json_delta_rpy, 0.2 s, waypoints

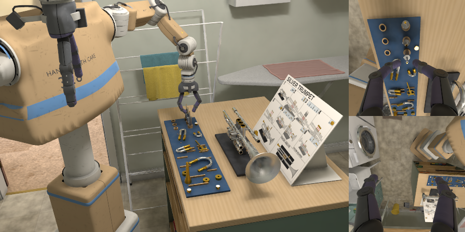R 297 -258 569, 0 0 -100, -57 82 0, 126, tips 0 -74 146, 0 74 147. L 153 602 101, 0 1 -100, 83 56 0, 25, tips 0 21 145, 0 -21 146. Base. Camera 728 -716 784, -40 80 -44, 91 42 -6

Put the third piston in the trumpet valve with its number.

{"right": {"position": {"x": -0.1, "y": 0.0, "z": 0.0}, "rotation": {"roll": 0.1, "pitch": 0.0, "yaw": 0.0}}, "left": {"position": {"x": 0.9, "y": 1.0, "z": -14.7}, "thumb": {"thumb_x": 0.0, "thumb_y": -0.5, "thumb_z": 0.0}, "index": {"index_x": 0.0, "index_y": -0.1, "index_z": -0.1}}, "base": {"forward": 0.1, "left": -0.1, "turn_left": 0.0}}
